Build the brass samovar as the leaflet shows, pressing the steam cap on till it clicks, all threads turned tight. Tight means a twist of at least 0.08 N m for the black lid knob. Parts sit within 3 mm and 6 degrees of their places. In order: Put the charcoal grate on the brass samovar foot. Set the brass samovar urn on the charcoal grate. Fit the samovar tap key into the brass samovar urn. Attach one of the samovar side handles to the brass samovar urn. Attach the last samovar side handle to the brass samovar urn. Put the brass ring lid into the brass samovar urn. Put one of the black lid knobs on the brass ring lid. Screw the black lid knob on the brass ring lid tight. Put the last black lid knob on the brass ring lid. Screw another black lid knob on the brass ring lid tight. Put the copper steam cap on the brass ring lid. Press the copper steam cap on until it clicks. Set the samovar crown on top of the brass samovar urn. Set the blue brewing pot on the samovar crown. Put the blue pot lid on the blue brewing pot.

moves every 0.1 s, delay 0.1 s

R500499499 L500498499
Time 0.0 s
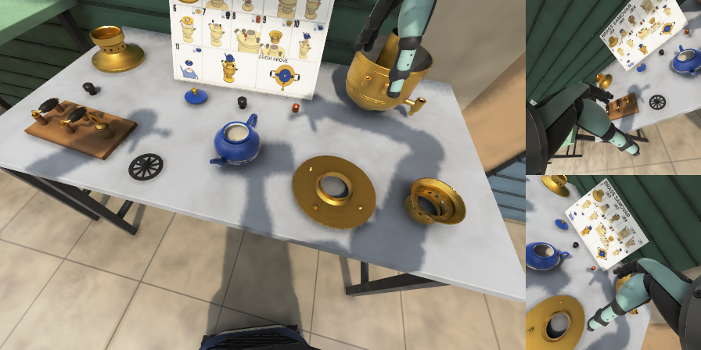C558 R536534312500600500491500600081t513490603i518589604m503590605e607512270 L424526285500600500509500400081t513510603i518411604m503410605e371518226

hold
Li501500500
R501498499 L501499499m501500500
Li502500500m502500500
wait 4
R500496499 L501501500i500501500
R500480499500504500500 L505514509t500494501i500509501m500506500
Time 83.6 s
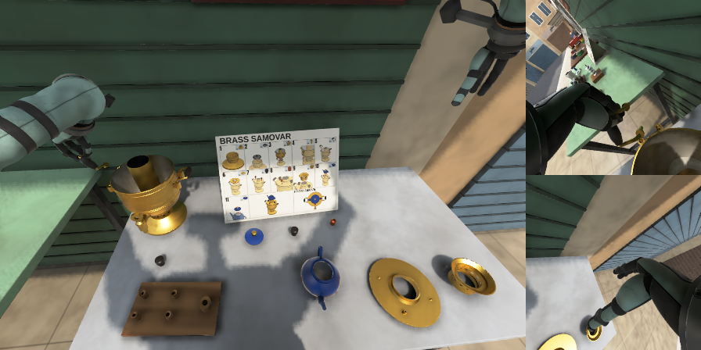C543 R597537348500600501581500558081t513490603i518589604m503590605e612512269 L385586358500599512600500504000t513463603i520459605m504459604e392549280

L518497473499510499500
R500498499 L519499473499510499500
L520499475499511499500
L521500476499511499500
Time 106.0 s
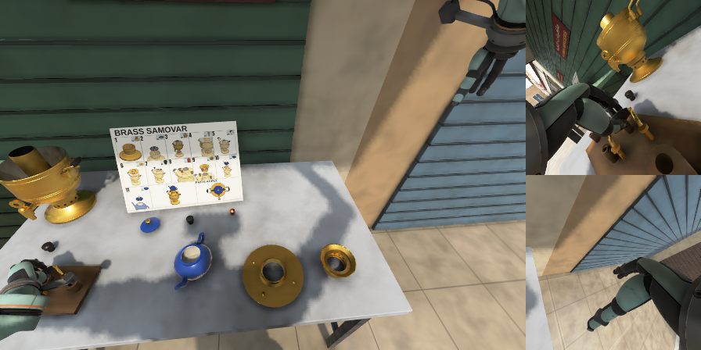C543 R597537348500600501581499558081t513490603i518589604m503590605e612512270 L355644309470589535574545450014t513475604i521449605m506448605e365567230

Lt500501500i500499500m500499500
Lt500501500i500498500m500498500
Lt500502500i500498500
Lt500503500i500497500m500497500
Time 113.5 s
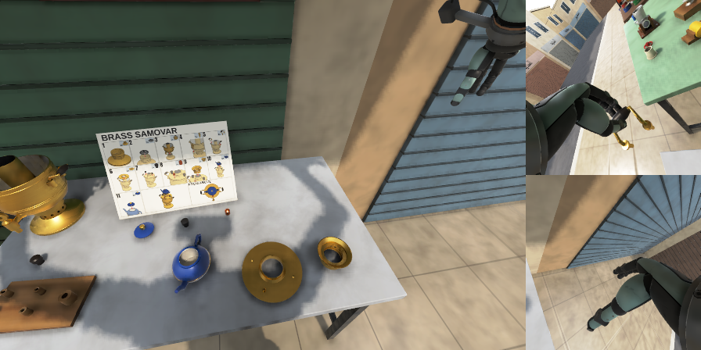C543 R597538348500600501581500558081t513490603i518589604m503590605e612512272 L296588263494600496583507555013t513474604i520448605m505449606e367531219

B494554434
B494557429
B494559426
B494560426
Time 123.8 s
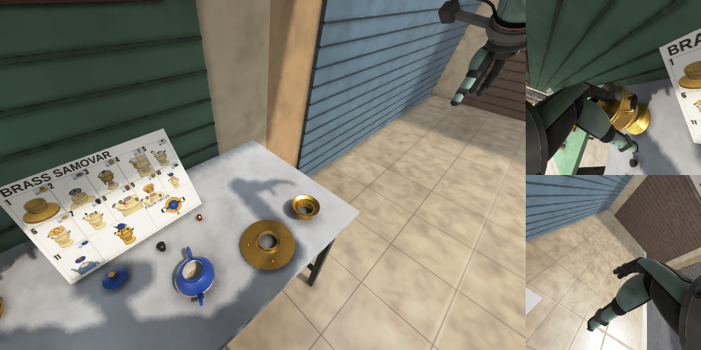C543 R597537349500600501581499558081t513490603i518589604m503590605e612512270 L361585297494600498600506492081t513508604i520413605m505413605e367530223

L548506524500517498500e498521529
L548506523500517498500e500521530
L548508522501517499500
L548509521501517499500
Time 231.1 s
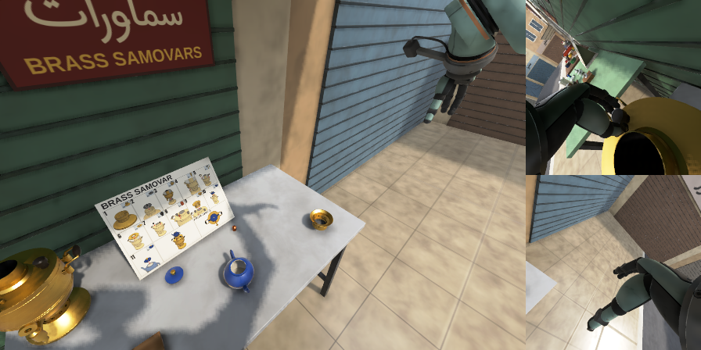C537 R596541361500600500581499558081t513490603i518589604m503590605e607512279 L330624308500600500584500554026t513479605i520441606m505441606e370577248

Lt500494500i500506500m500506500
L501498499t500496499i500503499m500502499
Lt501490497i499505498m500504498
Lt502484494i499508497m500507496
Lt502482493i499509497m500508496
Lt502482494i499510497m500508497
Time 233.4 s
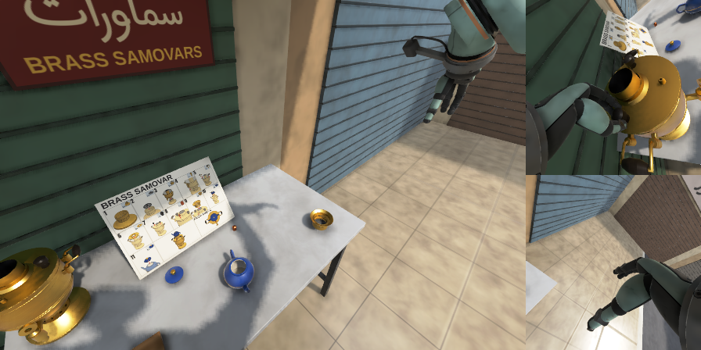C537 R596541361501600500581499558081t513490603i518589604m503590605e607512279 L330625307500600500470500405017t513475604i521445605m505446605e366576229

hold
hold
hold
hold
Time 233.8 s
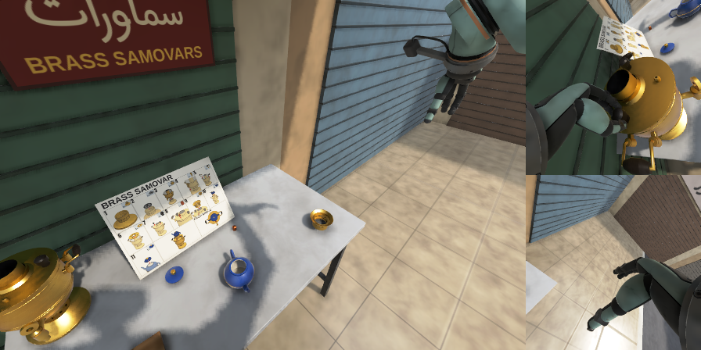C537 R596541361500600500581499558081t513490603i518589604m503590605e607512279 L330624307501600500468500405017t513475604i521445605m505446605e366577230

hold
Lt501491498i499505499m500504499
Lt500499500i500499500m500500501
Lt500501500m500499500
Lt500501500i500498500m500498500
Lt500501499i500498500m500498499
Lt500502500i500497500m500497500
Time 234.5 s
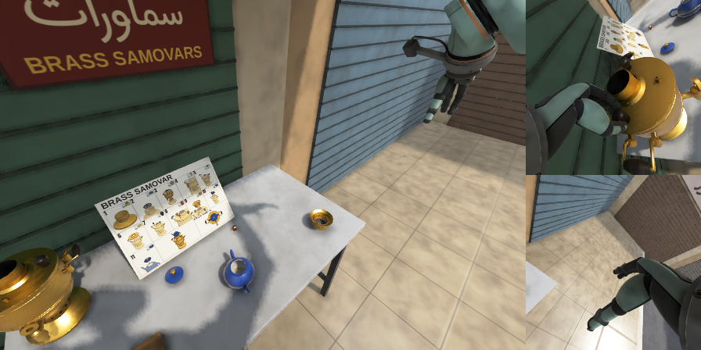C537 R596541361500600500581499558081t513490603i518589604m503590605e607512279 L330624307500600500468500405022t513478605i521443605m505444606e366577230

Lt500503500m500496500
Lm500497500
hold
hold
L501498499500488500500
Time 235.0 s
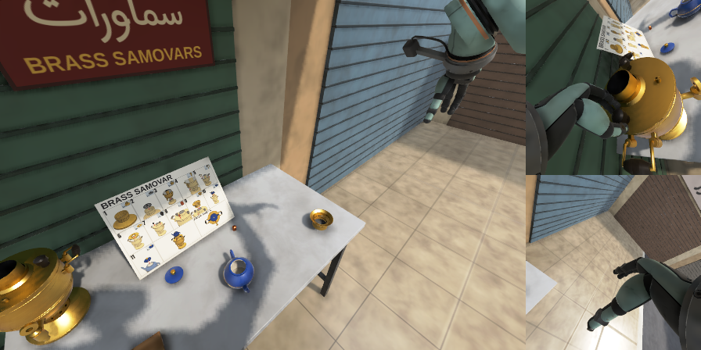C537 R596541361500600500581499558081t513490603i518589604m503590605e606512279 L330624307500600500468500405028t512481605i521440605m505440605e366577230

L500498498499466501500i499500500
L500498498500453501500
L502498499501452500500
L504498499501453500500
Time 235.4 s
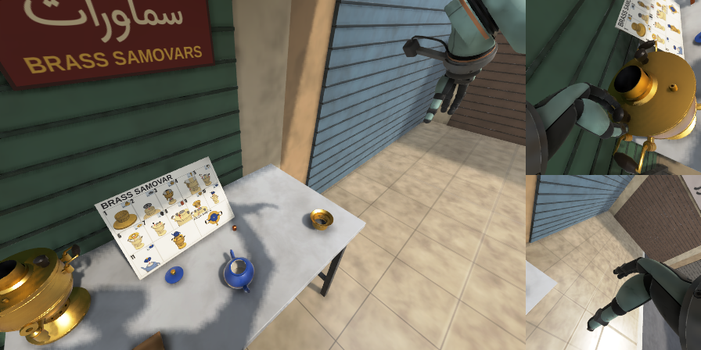C537 R596541361500600500581499558081t513490603i518589604m503590605e607512279 L330624307500600498511498401028t512481605i520440605m505440605e365571220

L503499500501452500500
L501499500501451500500
L499497500501449500500
L499497499501446500500
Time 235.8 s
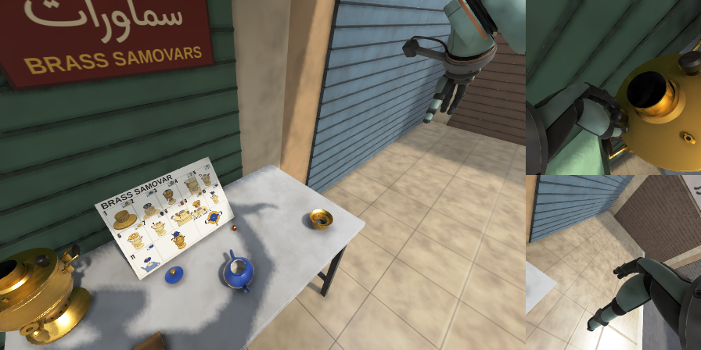C537 R596541361500600500581499558081t513490603i518589604m503590605e606512280 L331625307501600499574499433028t512481605i520440605m505440605e363561221

L500498499500445501500
L501498499499445501500
L501498500499446500500
L502498500500450500500
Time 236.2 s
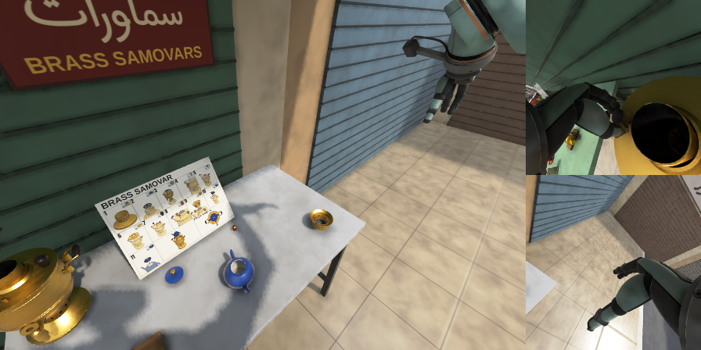C537 R596541361500600500581499558081t513490603i518589604m503590605e606512279 L330624307500600500600500508028t512481605i520440605m505440605e365570235

L503498500499469500500
L502498499499489500500
hold
hold
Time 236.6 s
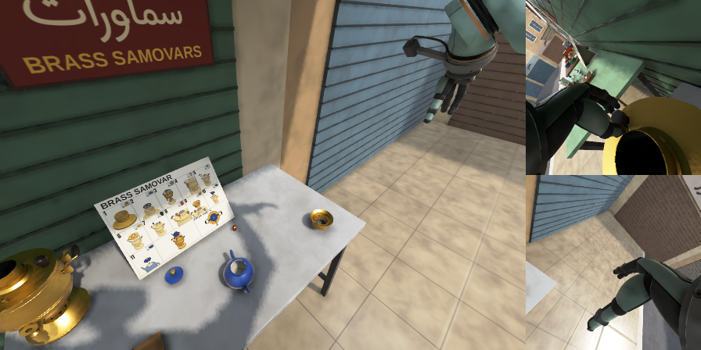C537 R596541361500600500581499558081t513490603i518589604m503590605e607511279 L330624307500600500584500554028t512481605i520440605m505440605e369574246

Lt500496500i500503500m500503500
Lt500494500i500505500m500505500
Lt500494500i500505500m500505500
Lt500500499i500505500m500505500
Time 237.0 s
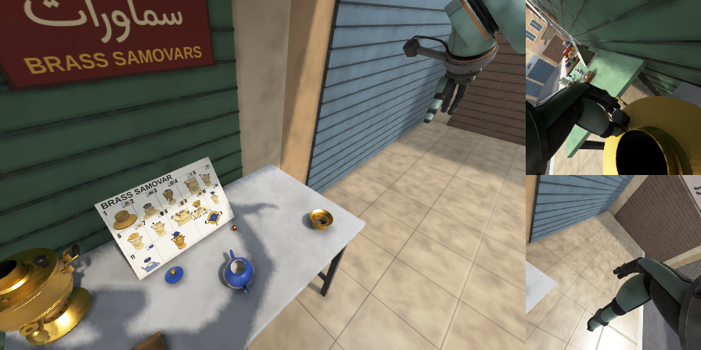C537 R596541361500600500581499558081t513490603i518589604m503590605e606512279 L330624307500600500584500554023t513479605i520443605m505443605e369574247

Lt500496499i500502499m500501499
Lt501489497i500504498m500504498
Lt502483495i499506498m500506497
Lt502482494i499508498m500507497
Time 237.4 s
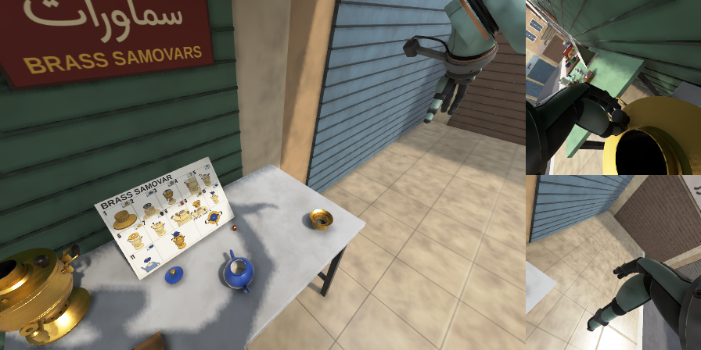C537 R596541361500600500581499558081t513490603i518589604m503590605e607512279 L330624307500600500584500554020t512478605i520445605m505445605e369574247

Lt502483495
hold
L501498499500504500500
L500498499500522500500t501484495
L500498498500543500500
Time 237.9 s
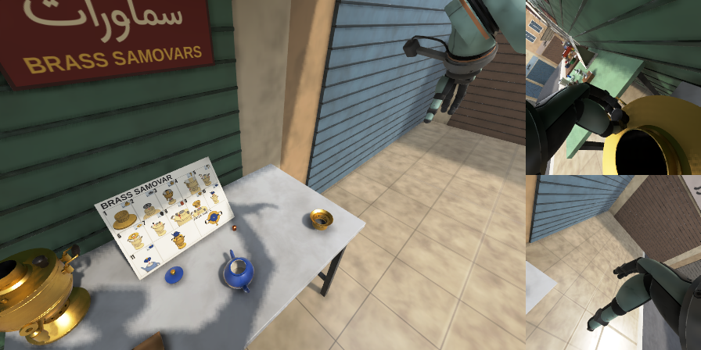C537 R596541361500600500581499558081t513490603i518589604m503590605e607511279 L330624307500600500586500552018t513476604i520445605m506445605e369574246

L501498498500552500500
L501498498500554500500
L501498498500555499500
L501498499500555499500
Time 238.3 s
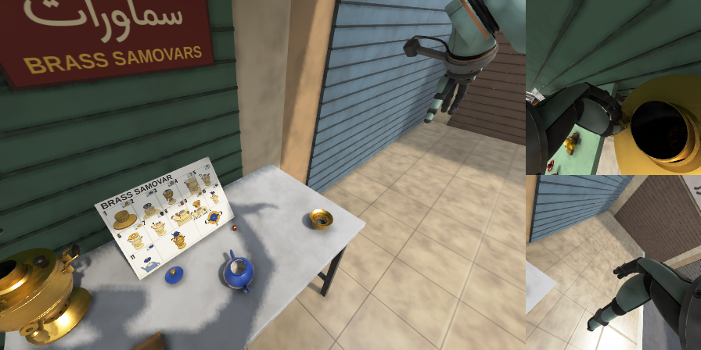C537 R596541361500600500581499558081t513490603i518589604m503590605e607512279 L330624307500600500599500483018t513476604i520445605m506445605e364568229

L501499500501552499500
L501499499501550500500e500497486
L500498499501549500500
L499498499501548500500
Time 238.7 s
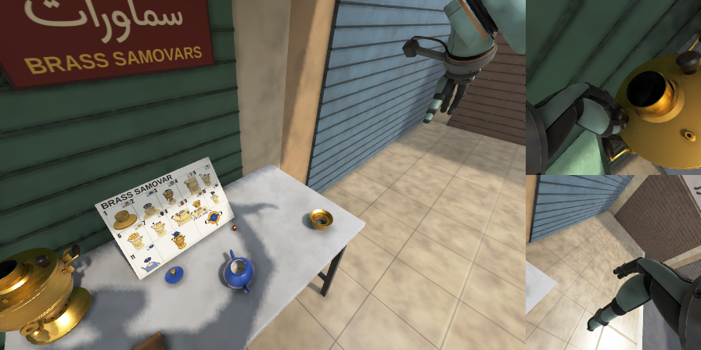C537 R596541361500600500581499558081t513490603i518589604m503590605e606512280 L331625307500600499556499417018t512475604i520445605m506445605e363561219

L499498499500550500500
L500498499500553500500
L503498499501541500500
L505498497501519501500
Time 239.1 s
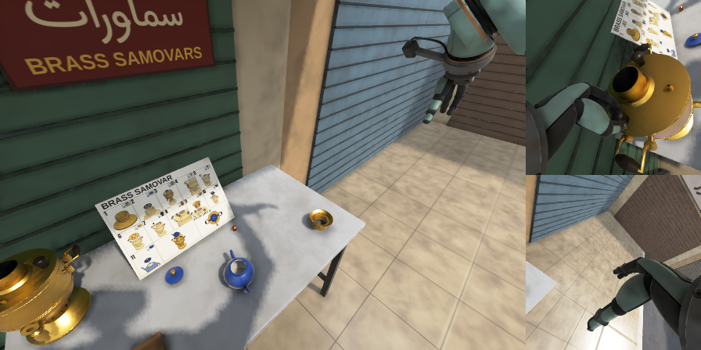C537 R596541361500600500581499558081t513490603i518589604m503590605e607512280 L330625307501600499484499401018t513476604i520445605m506445605e365574226

L505497496
hold
hold
hold
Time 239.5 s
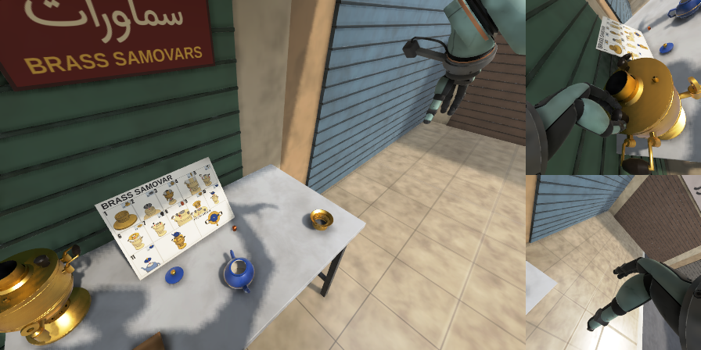C537 R596541361501600500581499558081t513490603i518589604m503590605e607512279 L331625306500600500468500405018t512476604i520445605m506445605e366575228

Lt502485496
Lt501493498i499504499m500503499
L501498499t500499500i500499500m500499500
Lt500501500
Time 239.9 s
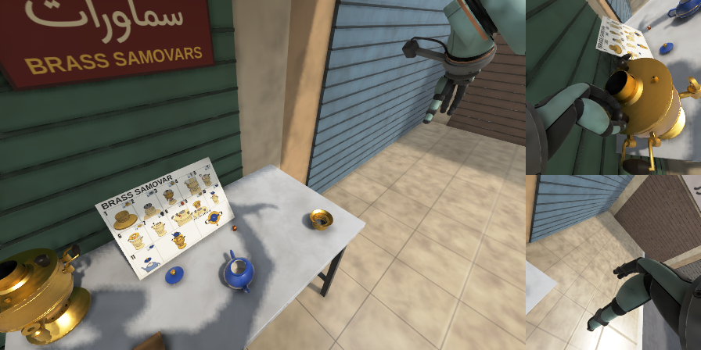C537 R596541361500600500581499558081t513490603i518589604m503590605e607512279 L331625306500600500468500405020t512477604i520445605m506444605e366575228

Lt500501500i500498500m500498500
Lt500502500i500498500m500498500
Lt500503500i500497500m500497500
hold
Li500498500m500499500
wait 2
L501498499500486500500
